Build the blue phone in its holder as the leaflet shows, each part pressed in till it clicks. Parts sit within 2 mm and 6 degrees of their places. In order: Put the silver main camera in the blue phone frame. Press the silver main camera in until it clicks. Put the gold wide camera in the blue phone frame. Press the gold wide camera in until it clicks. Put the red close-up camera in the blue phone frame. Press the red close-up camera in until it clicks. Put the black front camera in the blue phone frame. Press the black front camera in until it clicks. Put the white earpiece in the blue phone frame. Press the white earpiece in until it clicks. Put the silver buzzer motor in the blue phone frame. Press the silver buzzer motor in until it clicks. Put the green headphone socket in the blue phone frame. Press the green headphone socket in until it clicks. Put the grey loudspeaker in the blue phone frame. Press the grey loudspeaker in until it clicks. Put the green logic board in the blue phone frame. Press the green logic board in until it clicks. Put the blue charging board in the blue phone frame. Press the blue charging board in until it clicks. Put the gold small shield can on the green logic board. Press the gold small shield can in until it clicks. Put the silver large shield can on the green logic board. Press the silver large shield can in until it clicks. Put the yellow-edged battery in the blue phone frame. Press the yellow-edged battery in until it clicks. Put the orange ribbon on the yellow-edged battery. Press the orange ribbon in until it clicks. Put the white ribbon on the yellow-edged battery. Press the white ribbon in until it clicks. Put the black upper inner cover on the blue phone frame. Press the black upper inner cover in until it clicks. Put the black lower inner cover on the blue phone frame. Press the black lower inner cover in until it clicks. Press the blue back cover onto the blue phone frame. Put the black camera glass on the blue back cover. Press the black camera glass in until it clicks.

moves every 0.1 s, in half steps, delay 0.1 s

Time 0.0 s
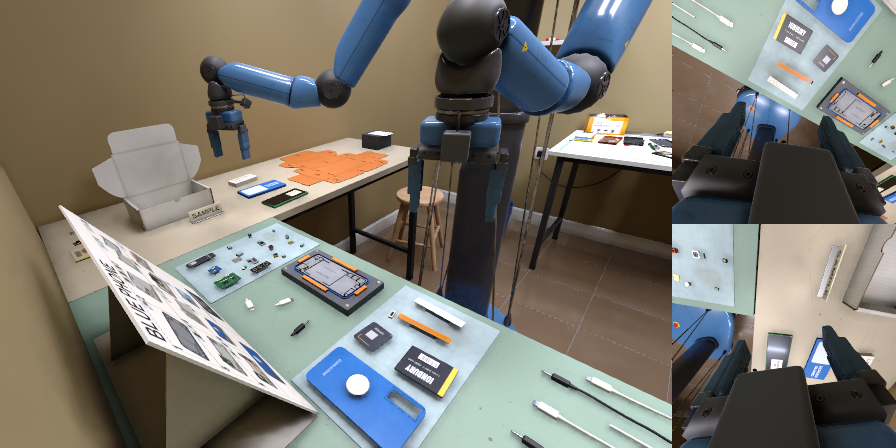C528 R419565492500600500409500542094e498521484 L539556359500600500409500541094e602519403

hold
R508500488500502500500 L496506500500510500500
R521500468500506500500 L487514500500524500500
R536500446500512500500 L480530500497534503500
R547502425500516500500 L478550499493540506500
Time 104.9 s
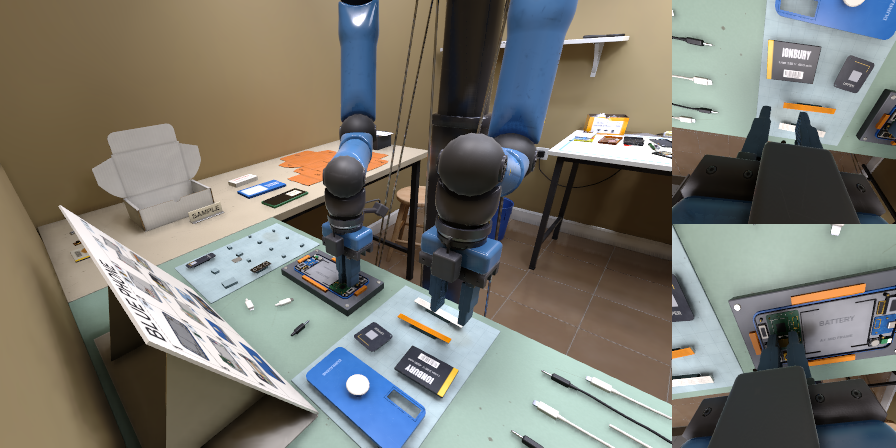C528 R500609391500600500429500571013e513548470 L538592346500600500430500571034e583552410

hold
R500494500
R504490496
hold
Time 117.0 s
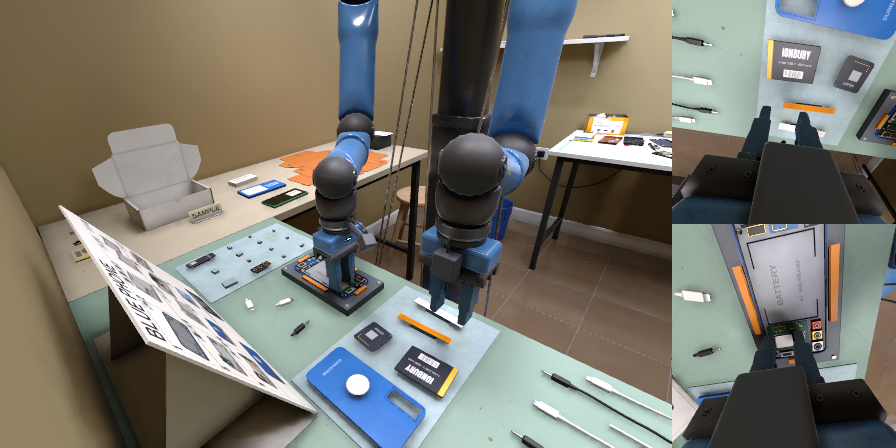C528 R497608387500600500571500570011e511547466 L538592346500600500430500571034e583552410

hold
hold
R500502500
R500510500
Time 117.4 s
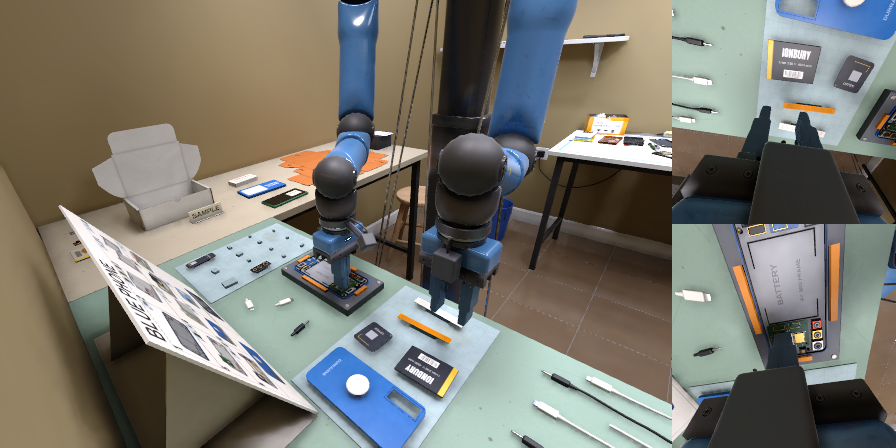C528 R497608387500600500571500570000e511547466 L538592346500600500430500571034e583552410

R500518500
R500524500500502500500
R500532500
R500534502
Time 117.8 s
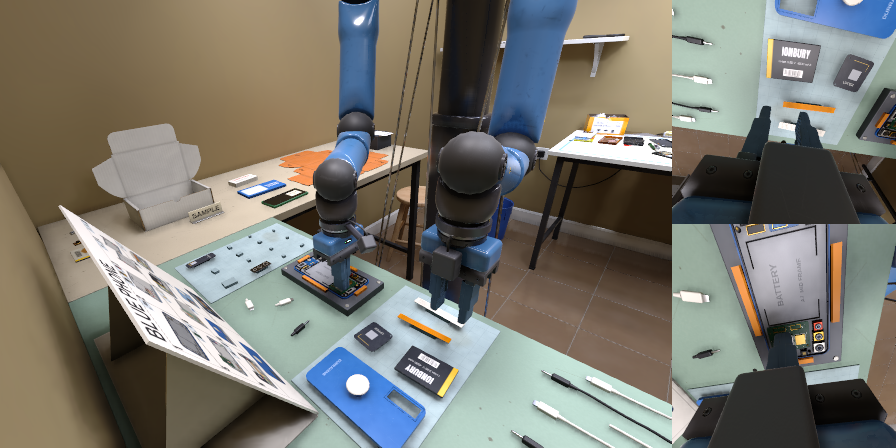C528 R497609387500600499572500569000e511546465 L538592347500600499430500571034e583552410

R500532502
R500518502
R500506502
R500502500
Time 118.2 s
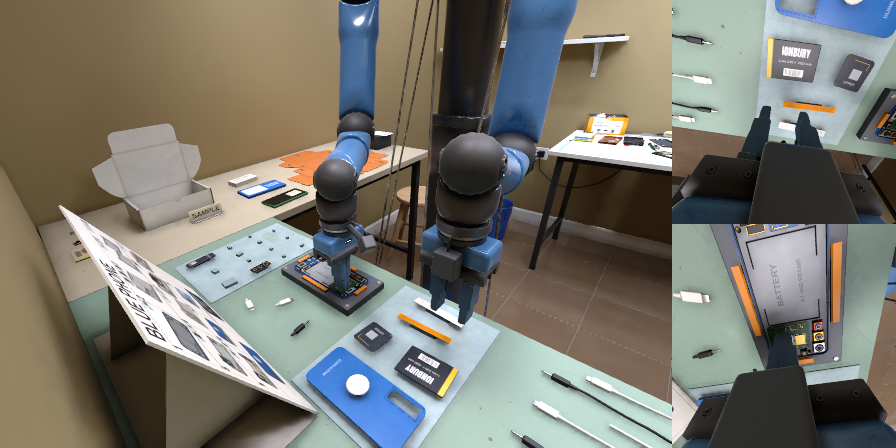C528 R497609387500600500572500570000e511546465 L538592346500600500430500571034e583552410

hold
R500502500
hold
R500500500 L498502498500500500540
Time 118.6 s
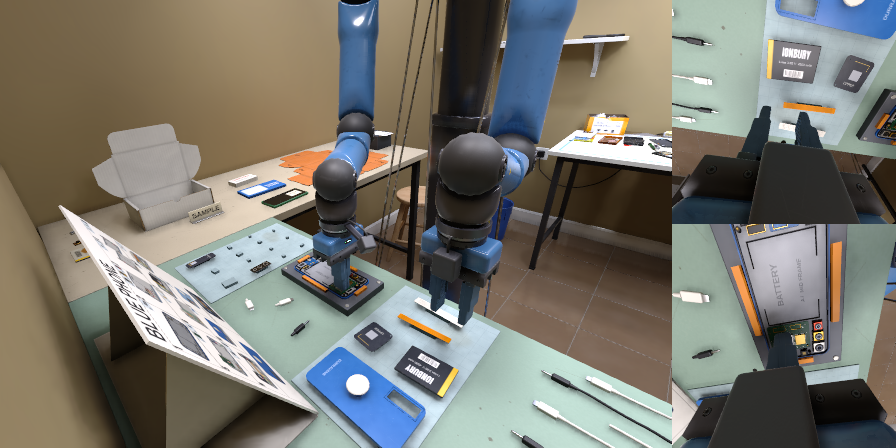C528 R497609387500600500572500569000e511547466 L538592346500600500430500571034e583552410

R500492500 L489514491502498500540
R498484504500498500500 L479528483500496500540
R485482517500488500500 L470542474500494500540
R468486532500476500500 L464550472500492500540
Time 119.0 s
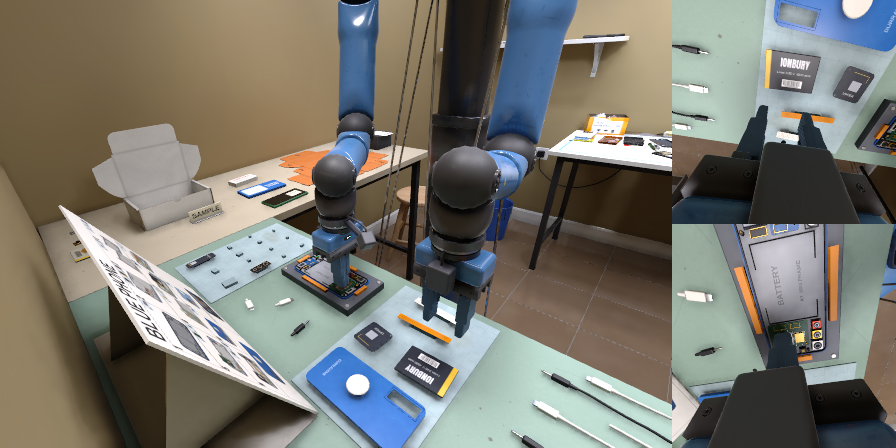C528 R496607388500600500571500571000e511547466 L535597343500600500428500570048e582551408

R449484553500460500500 L467542476500492500535
R434478568500448500500 L477528483
R425476577500444500500 L489514491
R423478581500440500500 L496502498
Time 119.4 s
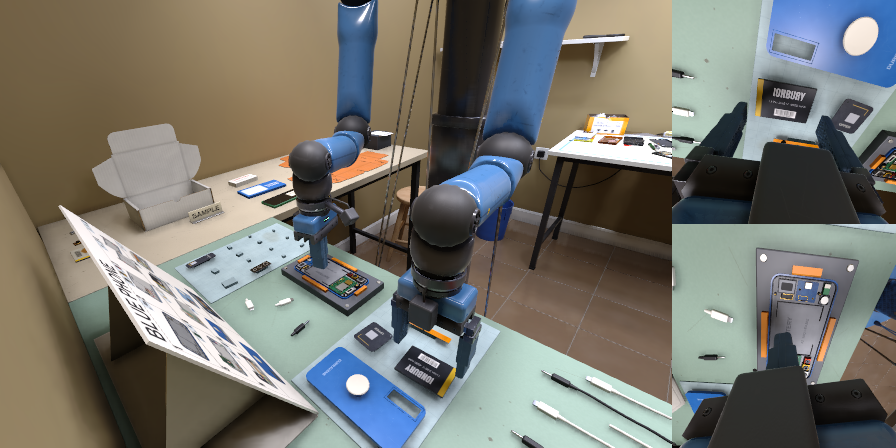C528 R481602403501600500539500592000e509550478 L529605338500600501425500566090e577549402

R421478583500438502500
R421480583500440502500 L502500500500498500500
R421482583502440500500
R419482581502438500500 L500500500
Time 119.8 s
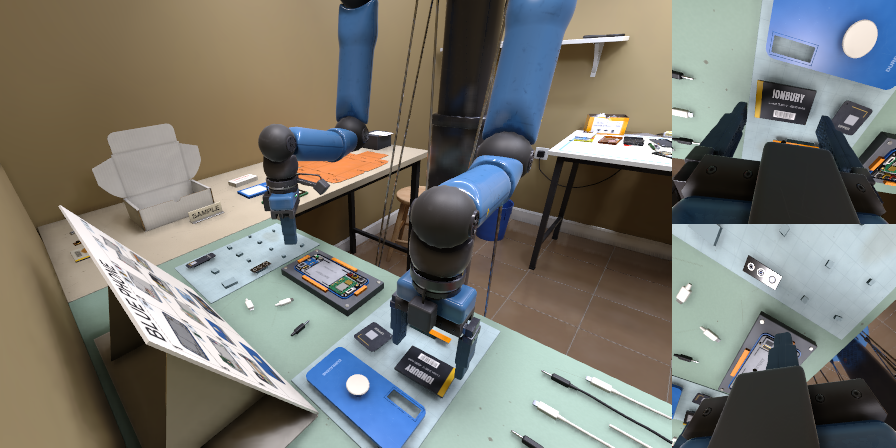C528 R466598419500600499499501600000e508552485 L529605338500600500425500566090e577549402

R419484581502438502500
R419486583502438502500
R423486579502442500500
R429488572500446500500
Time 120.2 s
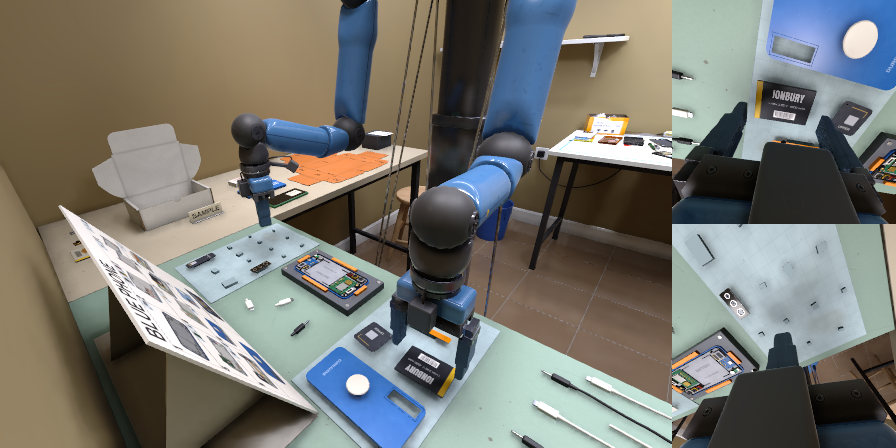C528 R448594437501600500453501588000e507552490 L529605338500600501425500566090e577549402

R444492557500458502500
R462494538502472502500
R479496519502484502500
hold
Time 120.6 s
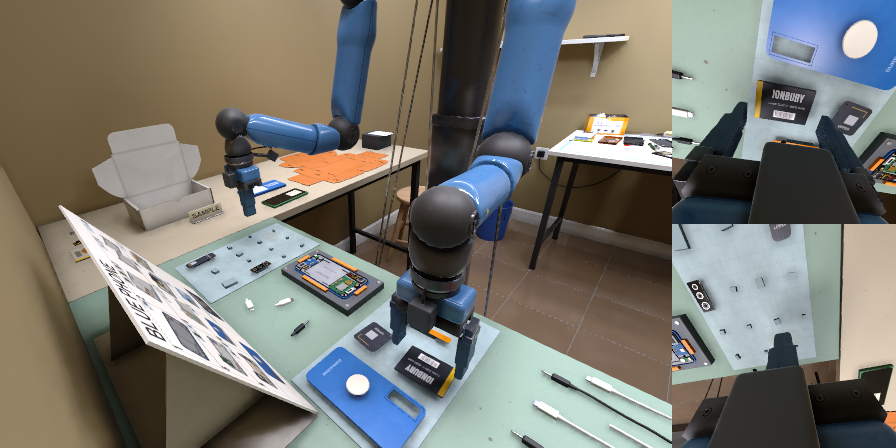C528 R437593448500600500430500571000e503552491 L529605338500600500425500566090e577549402

hold
hold
L500518500
L500534498
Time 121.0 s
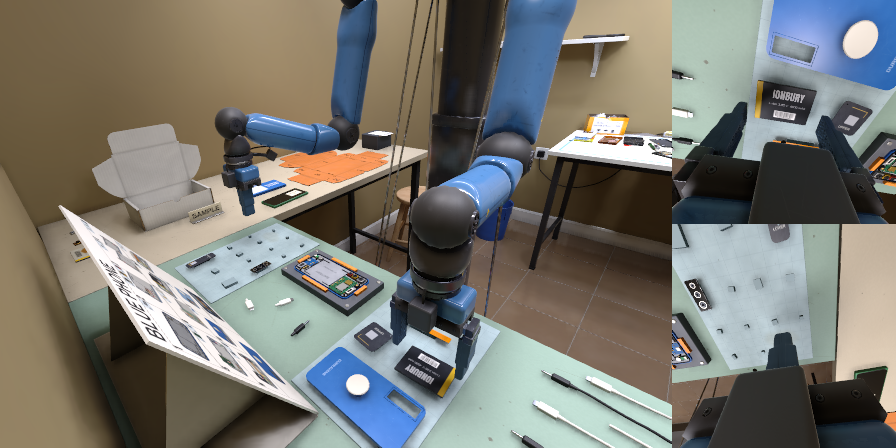C528 R437592448500600500430500571000e503552491 L529606338500600500425500566090e577549402

L500530498
L500520500
L500510500
hold
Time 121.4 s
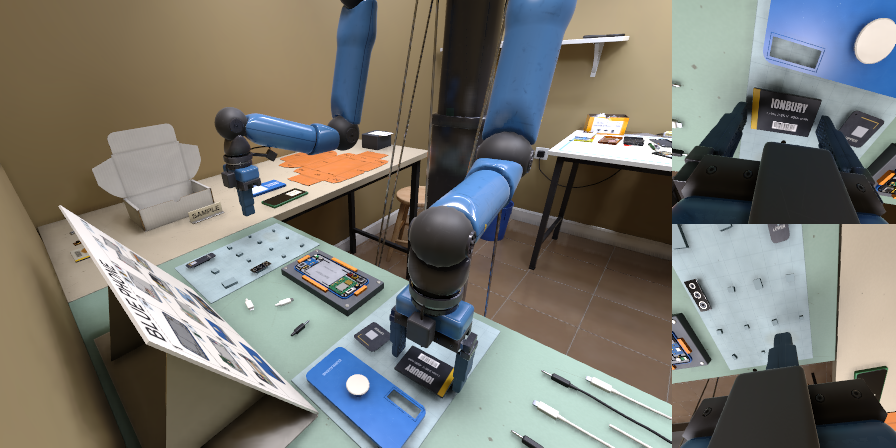C528 R437593448500600500430500571000e503552491 L529612338500600501425500566090e576549401

hold
L502500500498502500485
hold
L500500502500500500500
hold
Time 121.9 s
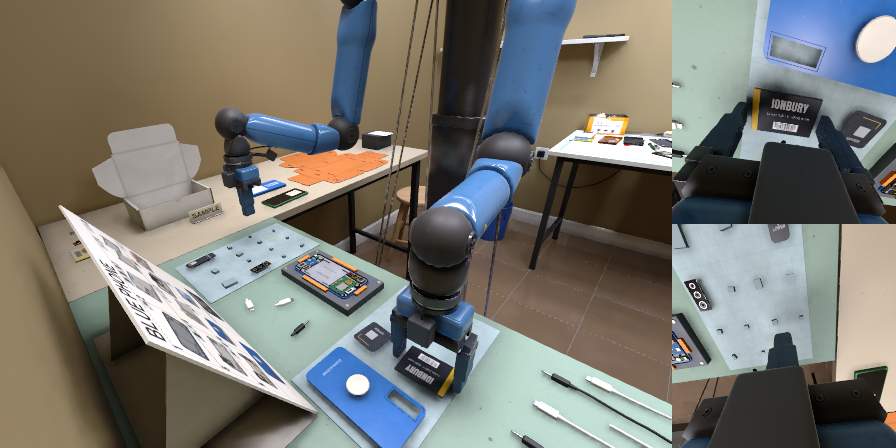C528 R437593448500600500430500571000e503552491 L529612338500600500425500566090e577549402

hold
hold
L500498500
L500490500500500500494
L500480500
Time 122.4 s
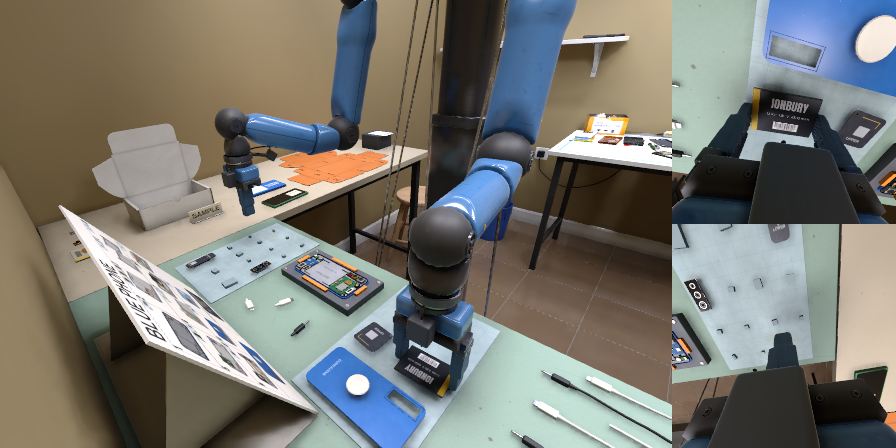C528 R437593448500600500430500571000e503552491 L529612338500600500425500566079e577549402

L500474500
L500476500
L500484500
hold
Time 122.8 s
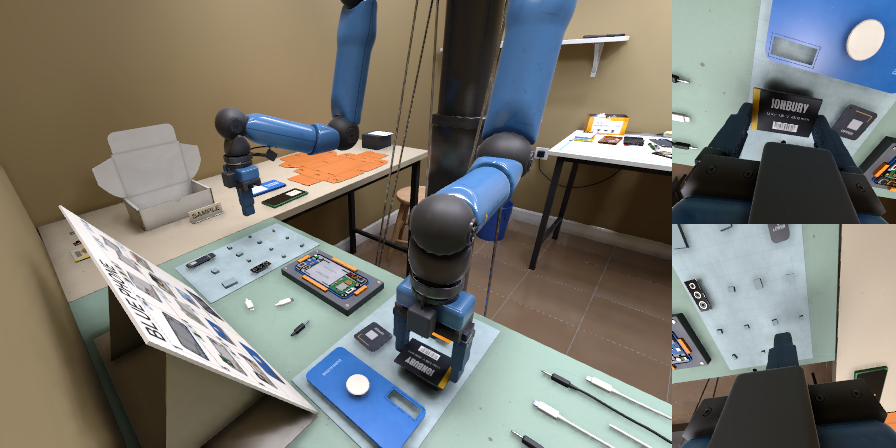C528 R437593448500600500430500571000e503552491 L529607338500600500425500566079e577549402

hold
hold
L486496523
L469494552500502500500
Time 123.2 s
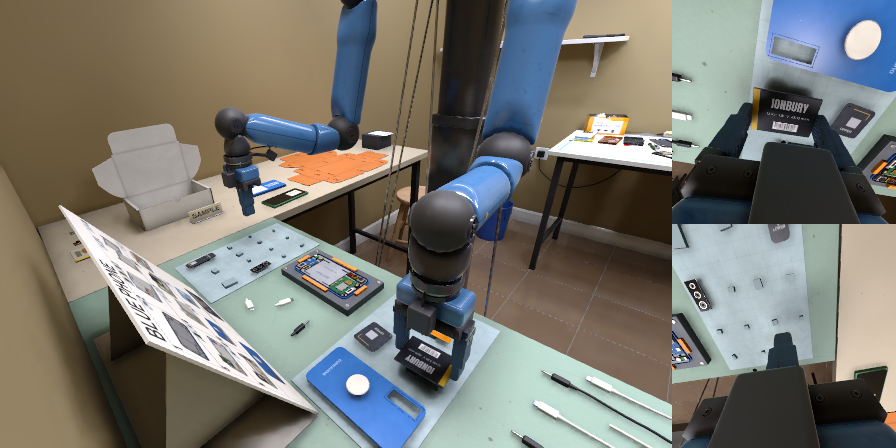C528 R437593448500600500430500571000e503552491 L527606340500600500425500566079e577550403

L453492579500504500500
L442490594500504502500
L439492602502504502500
L437492604502504500500
